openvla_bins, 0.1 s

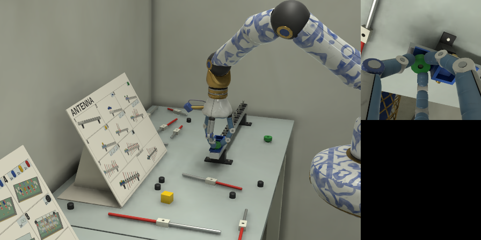R 111 69 1721, -2 95 32, 44 -28 85, 21, tips 0 -18 145, 16 5 145, -16 13 146. Base. Camera 713, 2 -94 -33

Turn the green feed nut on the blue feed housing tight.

128 128 128 128 133 130 31 128 128 128 128 128 128 128 128 128 128 128 128
